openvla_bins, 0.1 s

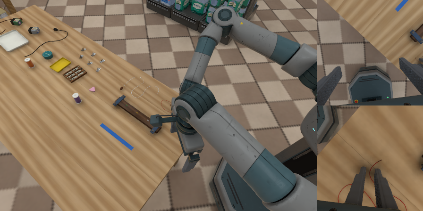R 120 73 1023, -3 55 84, -100 -5 -1, 19. L 70 142 632, -3 56 83, -23 -81 54, 128. Camera 899, 4 -56 -83

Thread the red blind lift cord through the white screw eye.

128 129 129 128 128 128 38 128 128 128 128 128 128 255
